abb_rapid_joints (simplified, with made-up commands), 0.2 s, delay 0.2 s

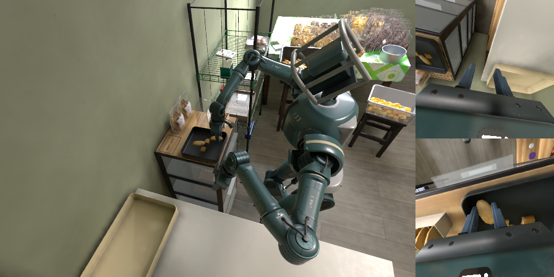R joints 105 16 -124 89 -73 61 -111, 477 -62 908, 0 1 -100, 8 100 1, 29. L joints 112 83 -101 134 -98 79 -132, 393 304 1048, 41 -4 -91, 9 100 0, 42. Torso joints 411. Base. Camera 237 780 1874, 23 -63 -74, -96 -26 -8
T_ROB_R: MoveAbsJ [105.0,15.8,-123.7,89.2,-73.0,61.3,-110.8], v10, fine, tool0;
T_ROB_R: g_MoveTo 29.4;
T_ROB_L: MoveAbsJ [112.2,82.5,-101.5,134.0,-98.5,78.8,-132.4], v10, fine, tool0;
T_ROB_L: g_MoveTo 41.7;
Set_torso [410.8];
Set_base [0.0,0.0,0.0];

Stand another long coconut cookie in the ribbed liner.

T_ROB_R: MoveAbsJ [107.2,17.1,-123.6,95.0,-73.9,60.9,-106.6], v150, fine, tool0;
T_ROB_R: g_MoveTo 33.4;
